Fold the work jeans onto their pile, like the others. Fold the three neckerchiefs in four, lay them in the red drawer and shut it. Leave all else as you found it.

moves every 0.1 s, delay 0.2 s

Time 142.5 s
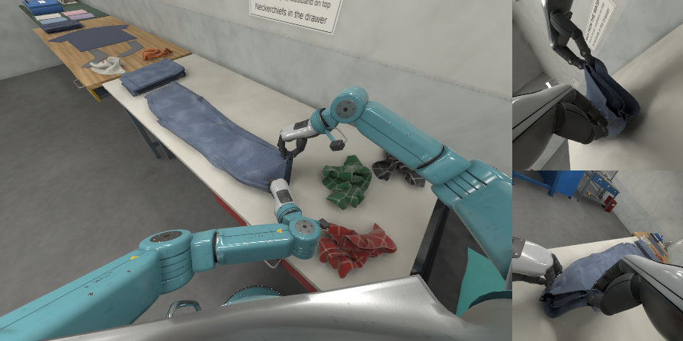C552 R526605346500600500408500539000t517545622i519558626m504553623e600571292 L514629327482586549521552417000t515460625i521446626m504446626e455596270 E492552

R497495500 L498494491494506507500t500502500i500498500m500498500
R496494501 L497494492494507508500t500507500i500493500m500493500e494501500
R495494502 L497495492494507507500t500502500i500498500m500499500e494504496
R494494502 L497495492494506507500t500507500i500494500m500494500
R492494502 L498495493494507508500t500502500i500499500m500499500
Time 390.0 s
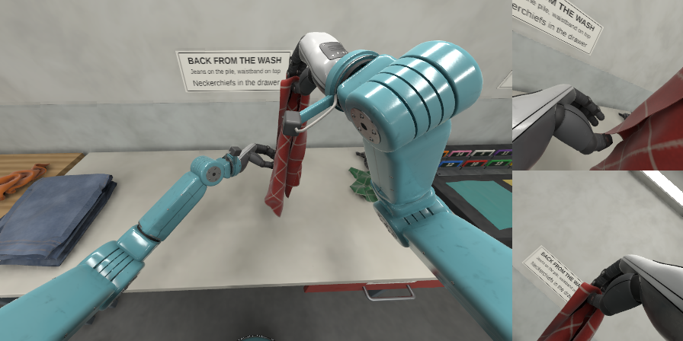C542 R519527342488565575490424564000t517544622i523557625m505553623e571572298 L515590361594534499499501400026t515474624i521432625m504433625e427596282 E500542

L503498499t500498500i500502500m500502500
L502499498t500497500i500502500m500501500
L502499498t501492498i500505499m500502499e497498501
L502499498t500499500i500501500m499500500e497498501
L501499498t500493498i500504499m500503499e498499500
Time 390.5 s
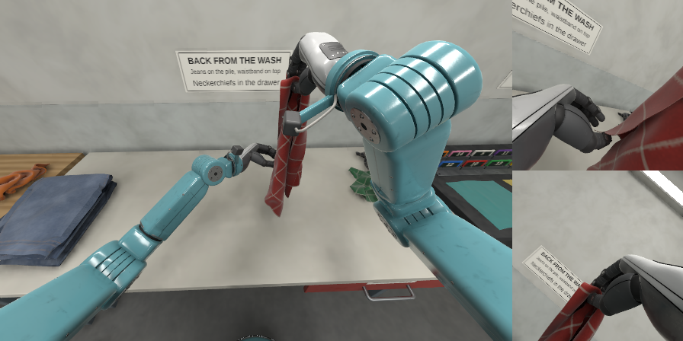C542 R519527342488565575490424564000t517544622i523557625m505553623e571572298 L517589361594534499499500400020t515470624i521435625m504434625e428596282 E500542

Lt499503501i500499501m500501501e499501499
L500501497t500499501i500503501m500504501
L500501497
L500500497t500497501i500505500m500505500
L500499497t500496501i500505500m500506500
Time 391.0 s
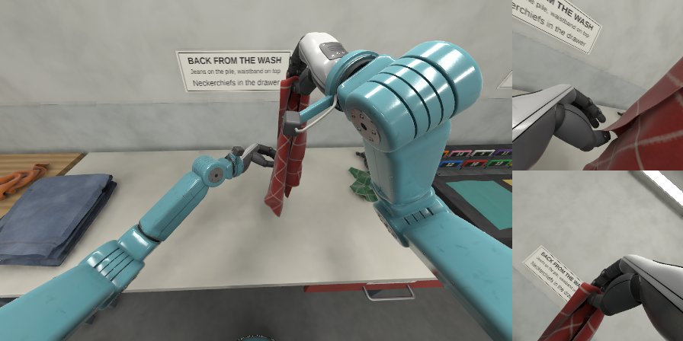C542 R519527342488565575490424564000t517544622i523557625m505553623e571572298 L517589359594534499499500400014t515467624i521439626m504438626e427596282 E500542

L500500497t500497499i500504499m500502499
L500500497t501487496i499510497m500505498
Lt500495500i500505500m500505500
L500500499t500499501m500504501
Lt500503500i500498500m500504501
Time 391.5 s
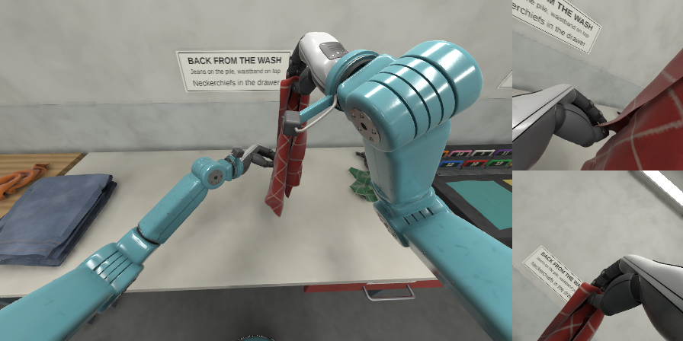C542 R519527342488565575490424564000t517544622i523557625m505553623e571572298 L517589358594534499499500400000t515460624i521446625m504444624e427597282 E500542

Lm500505500
Lm500506500
Lt500493498i500506498m500502498
Lt502481494i499514496m501503497
Lt503472488i499519492m501506495
